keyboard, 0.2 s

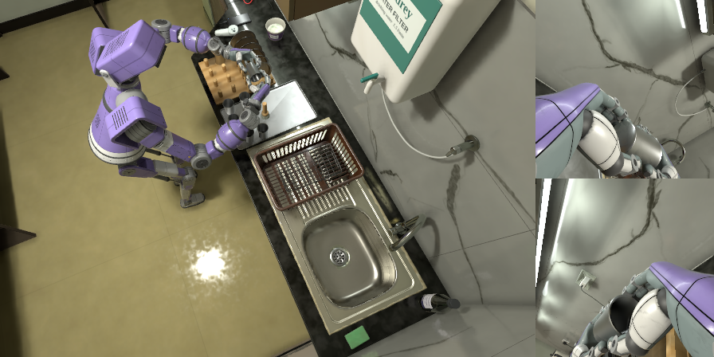R -84 1202 952, -38 0 92, 92 0 38, 46, tips 15 15 124, 24 76 125, 6 76 126, -10 43 56. L -102 1202 995, 39 0 -92, -92 0 -39, 40, tips 15 -18 124, 24 -73 126, 6 -73 125, -10 -41 57. Base. Camera 2293, -2 94 35, 100 2 0

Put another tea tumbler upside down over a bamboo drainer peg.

R> x14 thumb -1 -15 2 index 1 7 2 middle 0 6 2 L> x14 ring 0 -1 0
